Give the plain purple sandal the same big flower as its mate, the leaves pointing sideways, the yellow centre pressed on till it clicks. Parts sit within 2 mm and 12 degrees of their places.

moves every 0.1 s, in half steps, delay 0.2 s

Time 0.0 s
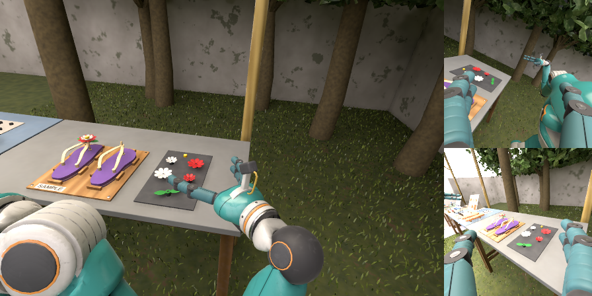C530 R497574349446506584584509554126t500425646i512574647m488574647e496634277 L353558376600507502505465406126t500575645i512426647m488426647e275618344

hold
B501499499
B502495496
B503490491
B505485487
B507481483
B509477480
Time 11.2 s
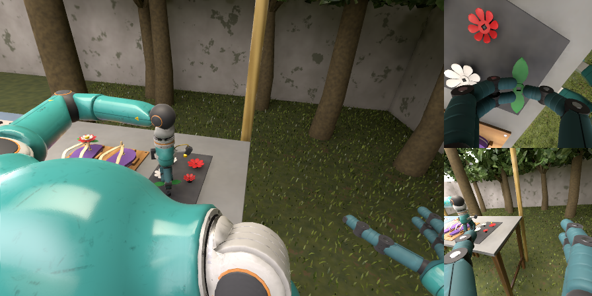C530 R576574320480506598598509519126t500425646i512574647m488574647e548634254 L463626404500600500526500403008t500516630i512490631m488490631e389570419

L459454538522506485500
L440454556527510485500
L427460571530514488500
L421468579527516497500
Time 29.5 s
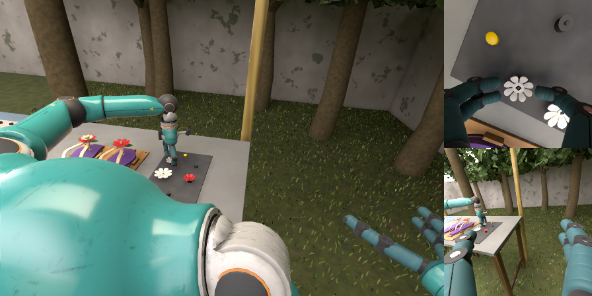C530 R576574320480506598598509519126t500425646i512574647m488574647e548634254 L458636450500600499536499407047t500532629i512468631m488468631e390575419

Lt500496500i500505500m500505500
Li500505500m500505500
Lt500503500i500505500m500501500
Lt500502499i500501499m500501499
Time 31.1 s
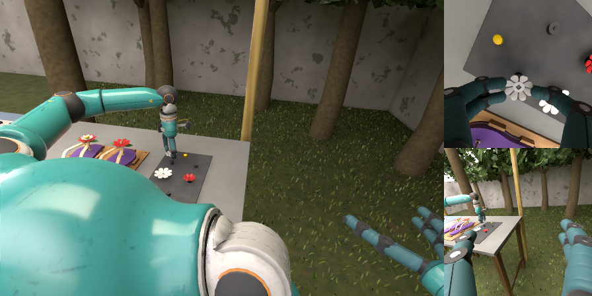C530 R576574320480506598598509519126t500425646i512574647m488574647e548634254 L458628450500600500536500407033t500526630i512477631m488476630e389571419

Lm500502500
hold
L500498500
L497486500504500499500
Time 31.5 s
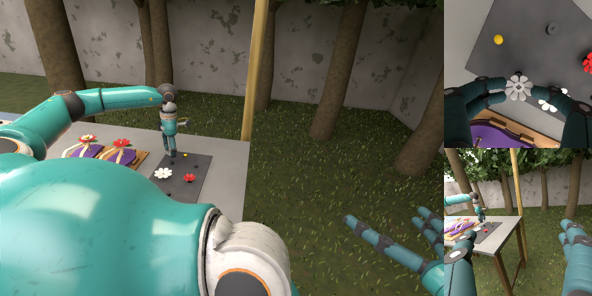C530 R576574320480506598598509519126t500425646i512574647m488574647e548634254 L458627450500600500536500407033t500526630i512477631m488476631e389571419

L492470500510498496500
L476462500519498491500
L459460503529496487500
L433460505535490484500
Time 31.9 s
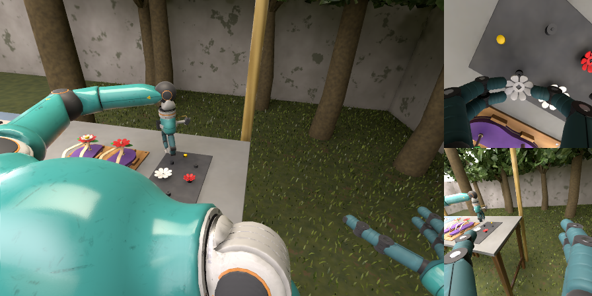C530 R576574320480506598598509519126t500425646i512574647m488574647e548634254 L457622450503600505536504407033t500526630i512477631m488476631e384568418

L412460505534486487500t500497498
L394470509523482492500
L386480513507480499500t500497499
L386492515487480507500i500502499e441476460
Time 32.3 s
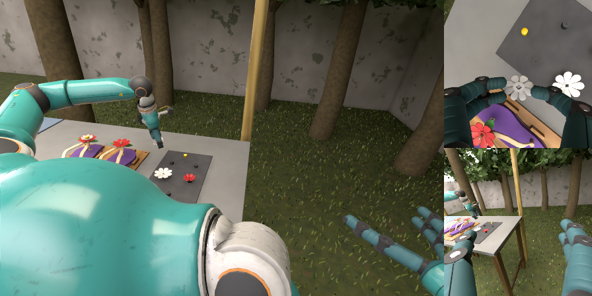C530 R576574320480506598598509519126t500425646i512574647m488574647e548634254 L441614452511595530545522413032t500526629i512477631m488476631e360563409

L395502516473484509500e468482475
L420510514467488506500
L447516511467492506500
L467518506474496505500
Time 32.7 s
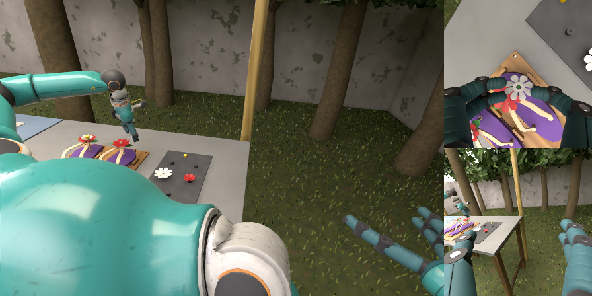C530 R576574320480506598598509519126t500425646i512574647m488574647e548634254 L417612455504598520556515418032t500526630i512477631m488476631e352560402

L479516503483500502500
L489514502
L496512501
L499508501
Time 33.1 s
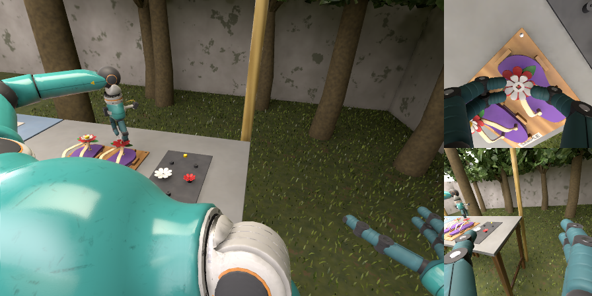C530 R576574320480506598598509519126t500425646i512574647m488574647e548634254 L410616456501600503557502418032t500526630i512476631m488476631e353561404

hold
hold
L497500497498498504500
L496500496497498506500
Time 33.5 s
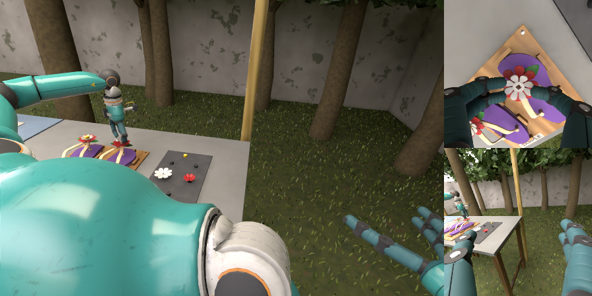C530 R576574320480506598598509519126t500425646i512574647m488574647e548634254 L409618456501600503557502418032t500526630i512477631m488476631e353562404

L499502499
L499506499
L499506499
L500506500
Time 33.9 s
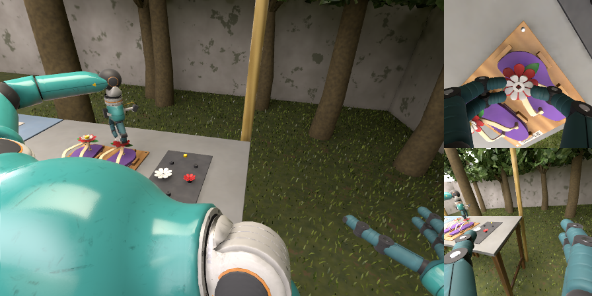C530 R576574320480506598598509519126t500425646i512574647m488574647e548634254 L409618456499600502558502419032t500526630i512477631m488476631e354562404

L500508500
L500510500
L500508500
L500506500
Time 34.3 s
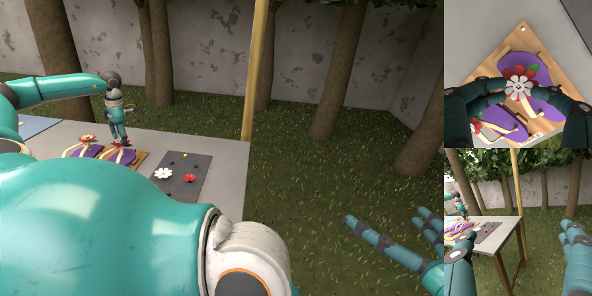C530 R576574320480506598598509519126t500425646i512574647m488574647e548634254 L409620455499600502558502419032t500526630i512476631m488476631e354562404

hold
hold
hold
Lt500499499i500501499m500501499
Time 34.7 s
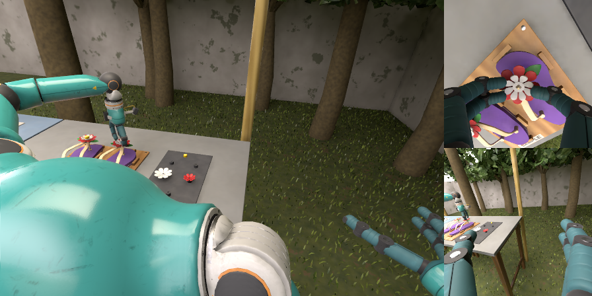C530 R576574320480506598598509519126t500425646i512574647m488574647e548634254 L409621455499600502558502419032t500526630i512476631m488476631e354563404

L500498500t500499500i500501500m500501500
L500496500t500502500i500498500m500498500
L500494500t500503500i500497500m500497500
L500488500501500501500t500505500i500495500m500495500
L504480502504500502500i500495500m500495500
L521476502514500498500
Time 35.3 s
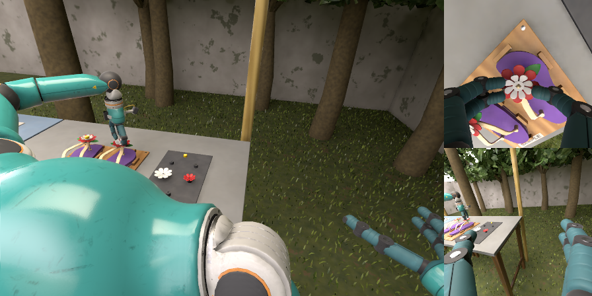C530 R576574320480506598598509519126t500425646i512574647m488574647e548634254 L409619455498600502558503419038t500529630i512474631m488474631e354562404

L544476503527500494500
L572480507537502490500
L597486511539502486500
L611494514526502487500e546508531
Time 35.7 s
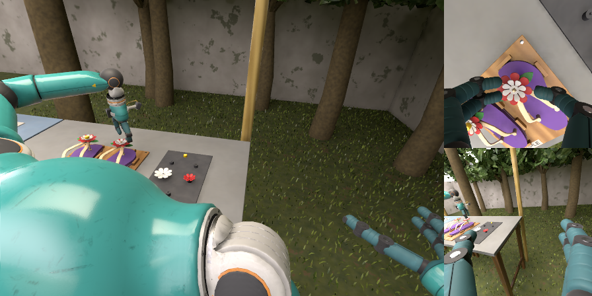C530 R576574320480506598598509519126t500425646i512574647m488574647e548634254 L418614457502598521558516420044t500531630i512470631m488470631e354561404

L617500517512504489500
L618508519500504492500
L615518519492502494500
L604526518479502503500
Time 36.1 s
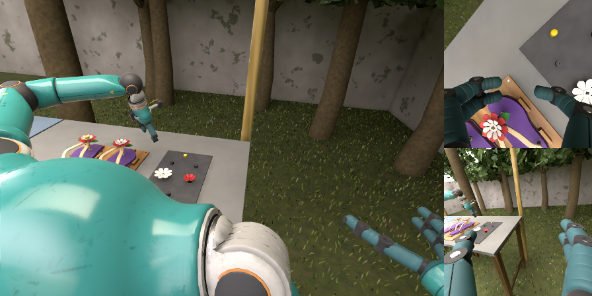C530 R576574320481506598598509519126t500425646i512574647m488574647e548634254 L444614460511594532558520421044t500531630i512470631m488470631e368564413

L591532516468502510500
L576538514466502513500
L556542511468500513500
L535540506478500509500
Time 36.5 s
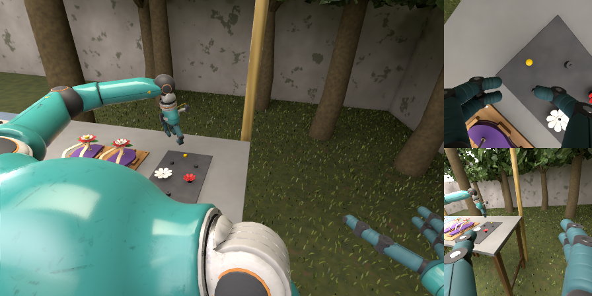C530 R576574320481506598598509519126t500425646i512574647m488574647e548634254 L464621463505599511556506417044t500531630i512470631m488470631e396568420

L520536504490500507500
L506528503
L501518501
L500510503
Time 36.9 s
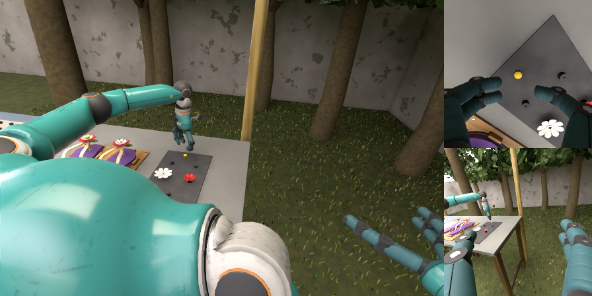C530 R576574320481506598598509519126t500425646i512574647m488574647e548634254 L470629464500600500556500417044t500531630i512470631m488470631e410572419

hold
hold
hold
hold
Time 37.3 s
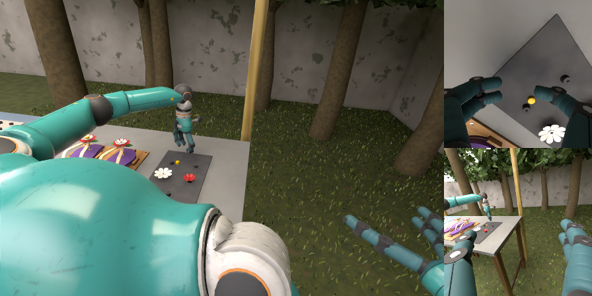C530 R576574320480506598598509519126t500425646i512574647m488574647e548634254 L470630464500600500556500417044t500531630i512470631m488470631e410572419

hold
L499494496501504499500t500495500i500503500m500503500
L497488491504510496500t500493500i500505500m500505500
L495488488507520496500i500505500m500505500
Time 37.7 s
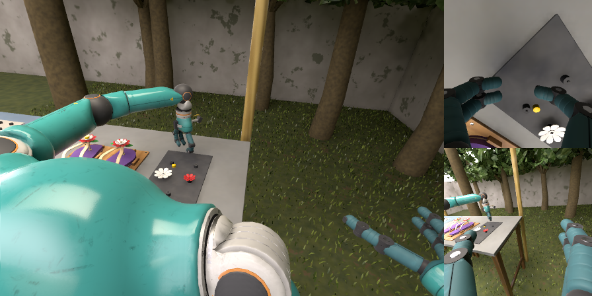C530 R576574320480506598598509519126t500425646i512574647m488574647e548634254 L470630464500600501555500416043t500530630i512471631m488471631e409572420

L493492487509530497500t500501500i500501500m500501500
L494494484509540497500t500498499i500503499m500503499
L492494483507546499500t500499500i500502500m500502500
L492494483507548502500t500499499i500503499m500503499
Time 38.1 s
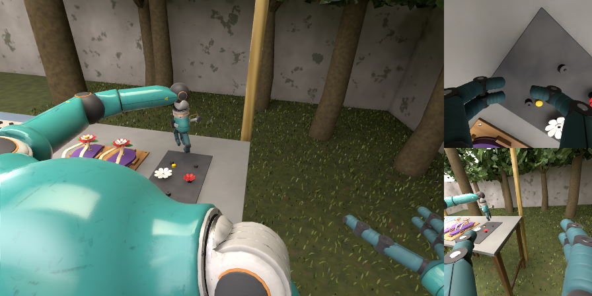C530 R576574320480506598598509519126t500425646i512574647m488574647e548634254 L468628461504600506535505407034t500526629i512475631m488475631e401571420

L494496484507548502500t500495498i500506498m500506498
L494498484504548502500t500499500i500501500m500501500
L495498483503548503500t500497499i500503499m500503499
L495498483503548506500t500502501i500498501m500498501
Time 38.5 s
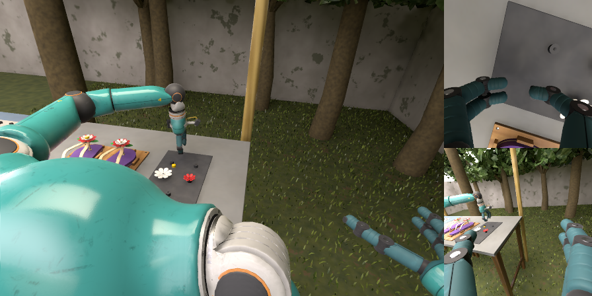C530 R576574320480506598598509519126t500425646i512574647m488574647e548634254 L467627457506599510499510400026t500522628i512479629m488479629e396571420

L492500483503548506500i500498501
L492500483501548504500t500502501
L494500484501548504500
L495500483501548504500
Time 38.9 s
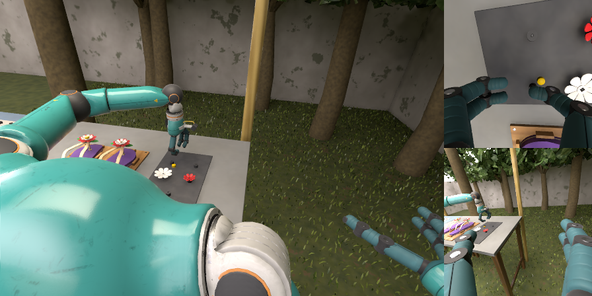C530 R576574320480506598598509519126t500425646i512574647m488574647e548634254 L465626454506599510467511406029t500524629i512478630m488478630e393570420

L494502484500548506500
L492502483498548507500
L492504483495546507500
L494506484493540507500
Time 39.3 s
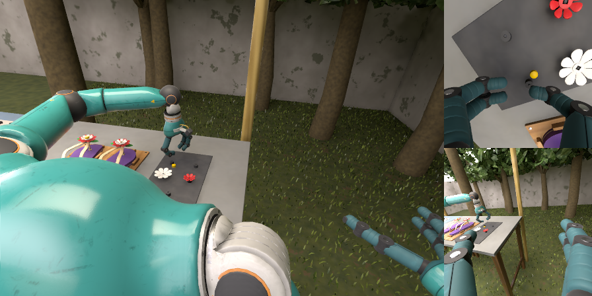C530 R576574320480506598598509519126t500425646i512574647m488574647e548634254 L464627450505600508431509428029t500524629i512477630m488477630e391570419

L496506487493532507500
L498508489494522505500
L496510490496514504500
L497510494496506501500
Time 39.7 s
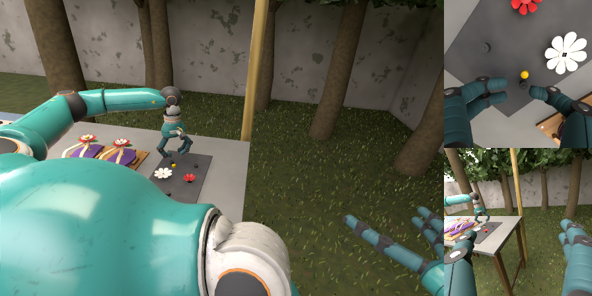C530 R576574320480506598598509519126t500425646i512574647m488574647e548634254 L463628447501600502415502447029t500524629i512477630m488477630e391571419

L500510497497502500500
hold
L500502500
hold
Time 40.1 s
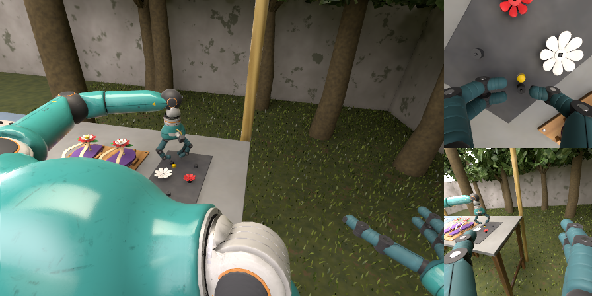C530 R576574320480506598598509519126t500425646i512574647m488574647e548634254 L462630446501600500413500450029t500524629i512477630m488477630e392572419

hold
L499512499
L497524497500500503500
L496528498
L499526499
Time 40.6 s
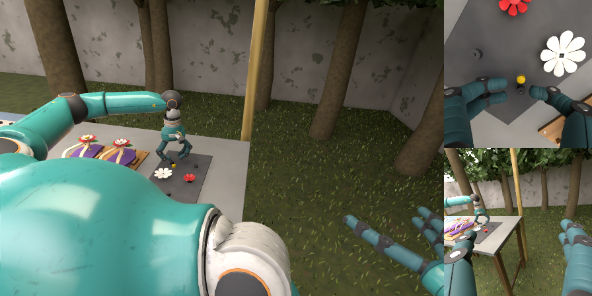C530 R576574320480506598598509519126t500425646i512574647m488574647e548634254 L462633445500600500413500450029t500524629i512477630m488477630e392573419

L500522500
L500518500
L500514500
L500510500
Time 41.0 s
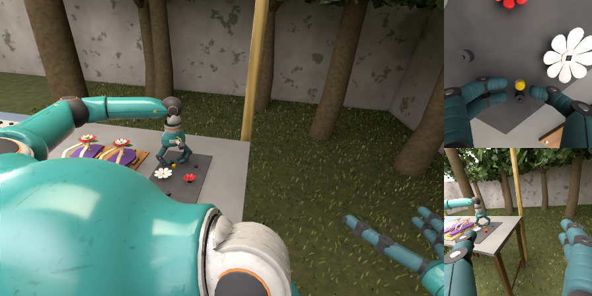C530 R576574320480506598598509519126t500425646i512574647m488574647e548634254 L462637445499600500413499450029t500524629i512477630m488477630e392575419

hold
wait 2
Lt500494500i500505500m500505500
hold
Li500505500
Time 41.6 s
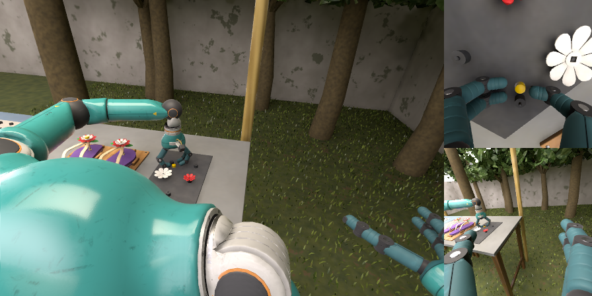C530 R576574320480506598598509519126t500425646i512574647m488574647e548634254 L462639445499600500413499450029t500524629i512477630m488478630e392576419

Lt500497500i500505500m500505500
Li500505500m500505500
Lt500498500i500505500m500505500
Lt500497500i500505500m500505500
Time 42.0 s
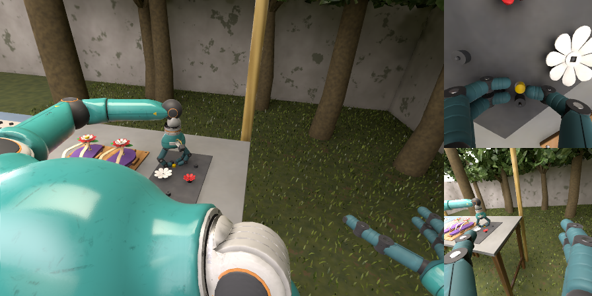C530 R576574320480506598598509519126t500425646i512574647m488574647e548634254 L462639445499600500413499450017t500518629i512484631m488483630e392576419

Lt500496500i500505500m500505500
Lt500496500i500505500m500505500
Lt500496500i500505500m500505500
Lt500501500i500505500m500502500
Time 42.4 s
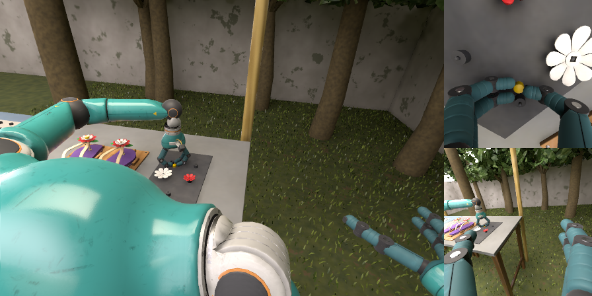C530 R576574320480506598598509519126t500425646i512574647m488574647e548634254 L462639445499600500413499450009t500515630i512489631m488489630e392576419

Lt500500499i500501499m500501499
Lt500497498i500502498m500502498
Lt500497499i500500499m500501499
L500498500t500497499i500501499
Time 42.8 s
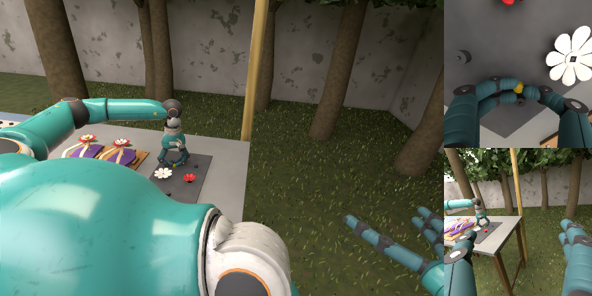C530 R576574320480506598598509519126t500425646i512574647m488574647e548634254 L462639445499600500413499450006t500514629i512492631m488491631e392576419

L500492500m500502499
L500486500
L500478500
L500474500e497480500
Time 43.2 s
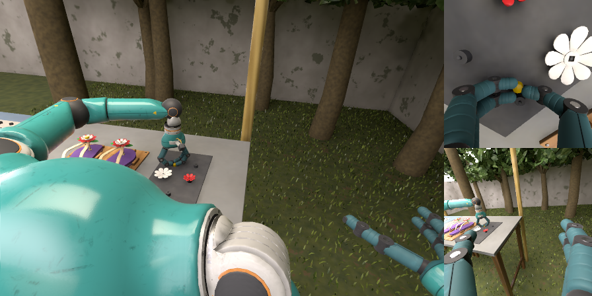C530 R576574320480506598598509519126t500425646i512574647m488574647e548634254 L462637445499600500413499450006t500514630i512491631m488490631e392575419

L500472500
L501474499
L500480500i500502499m500503499
L500488500
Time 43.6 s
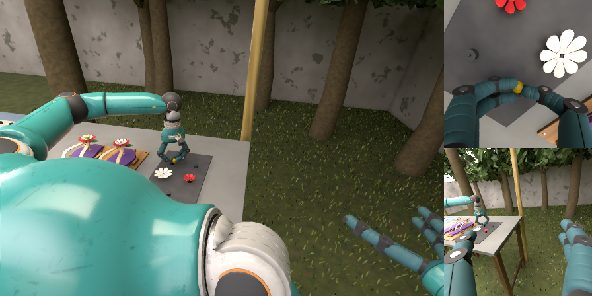C530 R576574320480506598598509519126t500425646i512574647m488574647e548634254 L462631445499600500413499450006t500514630i512491631m488490631e392571419

hold
hold
L500500500
hold
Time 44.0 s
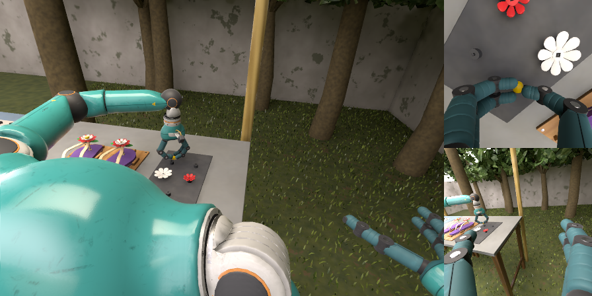C530 R576574320480506598598509519126t500425646i512574647m488574647e548634254 L462630445499600500413499450006t500514630i512491631m488490631e391571419

L499492501501500499500
L496476501506498497500
L487464501510494493500t500497499
L472458502517488489500
L459458506525478485500
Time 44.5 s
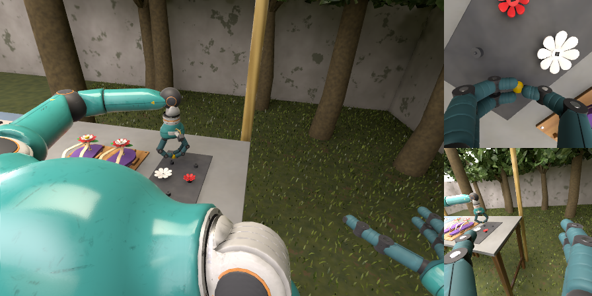C530 R576574320480506598598509519126t500425646i512574647m488574647e548634254 L461627445500600502414501450006t500514630i512491631m488490631e390569419

L450462505526468481500
L443468506522460482500
L440474509516456482500
L437480509510452485500
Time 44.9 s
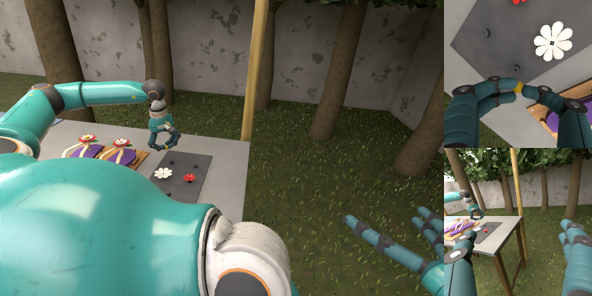C530 R576574320480506598598509519126t500425646i512574647m488574647e548634254 L452617447511597522427522436006t500513630i512491631m488490631e371564414

L436482510502450487500
L434486512498450489500
L433492513496450490500
L433494513493450490500
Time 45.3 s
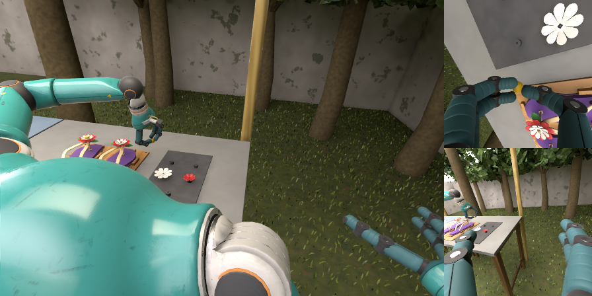C530 R576574320480506598598509519126t500425646i512574647m488574647e548634254 L438613450511594532458533416006t500513630i512491631m488490631e359562408

L434496512488452492500
L436500513482454495500
L440504515473458498500
L447508514470466500500e503496503
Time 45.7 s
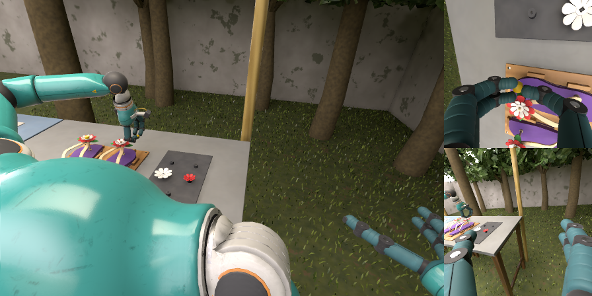C530 R576574320480506598598509519126t500425646i512574647m488574647e548634254 L423612452506596528494528404005t500513630i512491631m488490631e352560403

L457512510472474502500e507496507
L469514507474482502500
L476516506480492502500
L483516505489498502500
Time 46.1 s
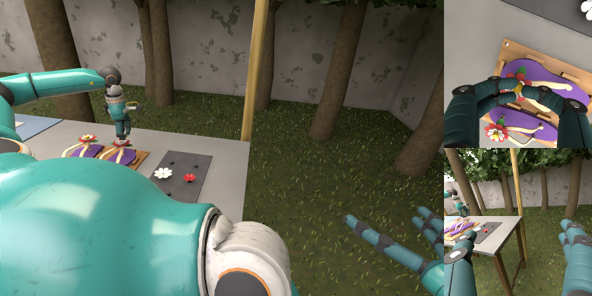C530 R576574320480506598598509519126t500425646i512574647m488574647e548634254 L413613454501599510517510402005t500513630i512491631m488490631e352559403

L491516503
L496510501m500504498
L499504501500500500500
L500500500
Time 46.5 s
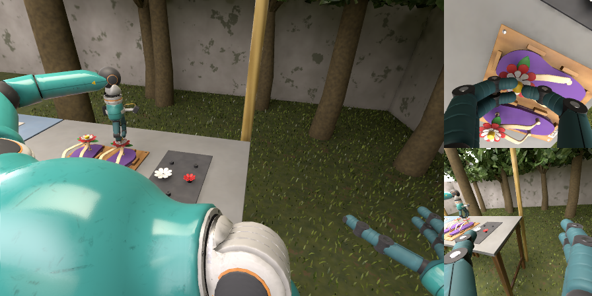C530 R576574320480506598598509519126t500425646i512574647m488574647e548634254 L409617455500600500521500402005t500513630i512491631m488490631e354561404

hold
hold
Lt500496498i500504498m500505497
L501502501t500495497m500506496
L501504501i500505497
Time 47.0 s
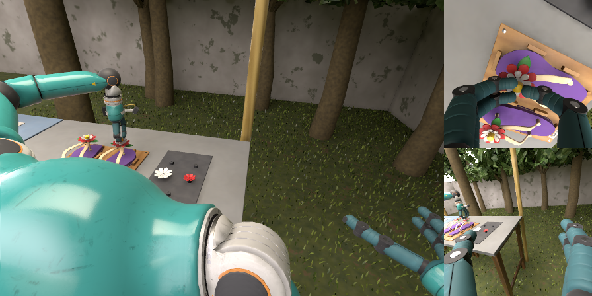C530 R576574320480506598598509519126t500425646i512574647m488574647e548634254 L409617455500600500521500402005t500513630i512491631m488490631e354561404

L500504500t500494497i500504498
L500506500
L500508500
L500508500
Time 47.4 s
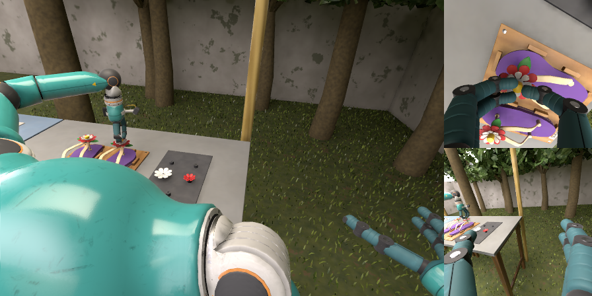C530 R576574320480506598598509519126t500425646i512574647m488574647e548634254 L409618455500600500521500402005t500513630i512492631m488491631e354562404

L500506500
L500508500
L500510500
L500510500
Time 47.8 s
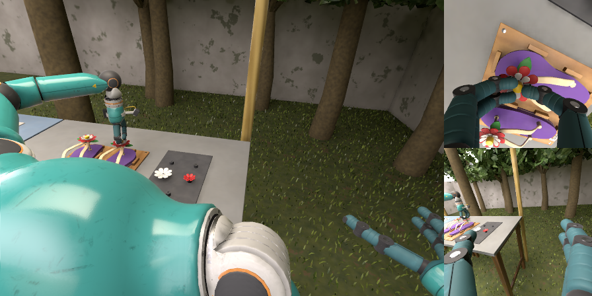C530 R576574320480506598598509519126t500425646i512574647m488574647e548634254 L409620455500600500521500402005t500513630i512492631m488490631e354562404

L500512500
Li500504498m500505499
L500508500
L500504500
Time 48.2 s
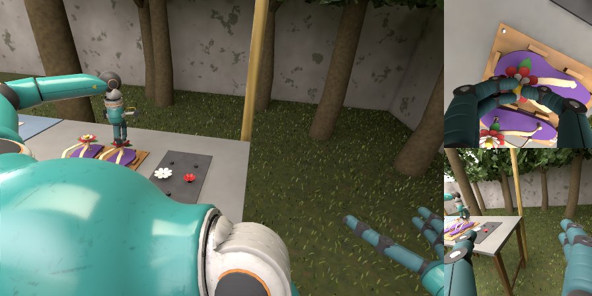C530 R576574320480506598598509519126t500425646i512574647m488574647e548634254 L409620455500600500521500402004t500513629i512493630m488491630e354562404

L500498500
L500496500
L500492500
hold
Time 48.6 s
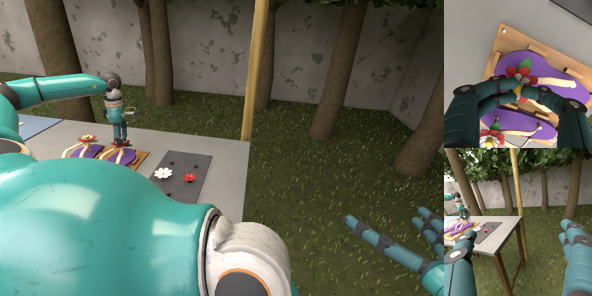C530 R576574320480506598598509519126t500425646i512574647m488574647e548634254 L409620455500600500521500402003t500512629i512493631m488491631e354562404

hold
hold
L500502500m500504498
L500502497t500500498i500498499m500499499
L500500497t500509500i500489500m500489500
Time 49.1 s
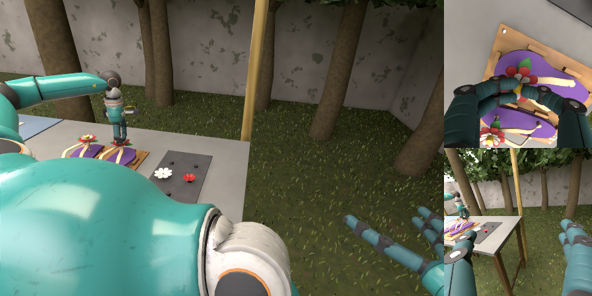C530 R576574320480506598598509519126t500425646i512574647m488574647e548634254 L409619455500600500521500402003t500513630i512493631m488492631e354562404

L501494499t500516501i500484500m500486500
L501486501t500516502i500485500m500481500
L500478503i500487500m500484500
L499462496501500499500m500485500
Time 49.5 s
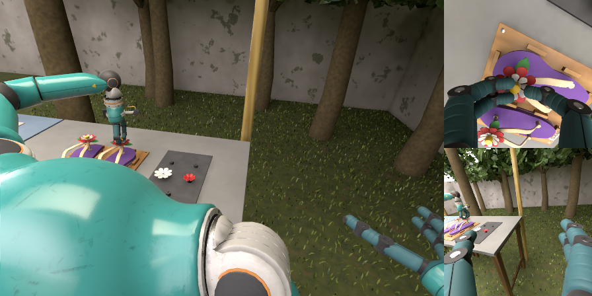C530 R576574320480506598598509519126t500425646i512574647m488574647e548634254 L409618455500600500521500402023t500523630i512482631m488483630e354562404

L498446483504500499500t500501500m500488501
L497432459516500499500m500491501
L495426436526500498500t500499499m500495501
L494432429531500498500m500497501
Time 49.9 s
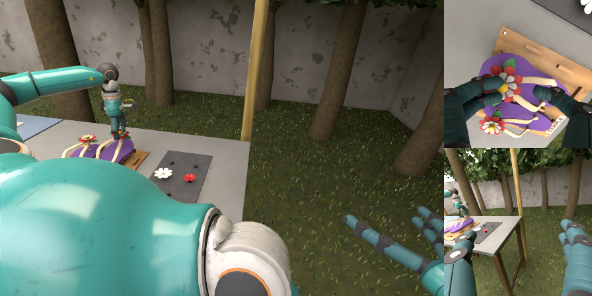C530 R576574321480506598598509519126t500425646i512574647m488574647e548634254 L409611453501600502521501402042t500530630i512471631m488469630e352559403

L495446436528500498500i500502499m500499501
L498462453523500498500i500503499m500501501
L498472469514500498500m500502500
L499480482507500499500i500503499m500503500
